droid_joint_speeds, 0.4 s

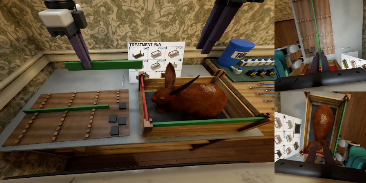R joints 131 42 -104 84 119 -107 -47, 455 -250 1196, -1 0 -100, -100 0 1, 26. L joints 120 34 -98 87 114 -100 -37, 474 174 1134, 0 0 -100, 100 0 0, 9. Torso joints 376. Base. Head -3 50. Camera 148 -4 1340, 64 -3 -77, -5 -100 0

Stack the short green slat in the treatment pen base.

[-0.04, -0.42, 0.06, -0.14, 0.13, 0.11, 0.27, 0.79, 0.06, -0.72, 0.11, -0.42, 0.18, -0.01, 0.33, 1.00, -0.003, 0.000, 0.000, 0.000, 0.00, 0.00]
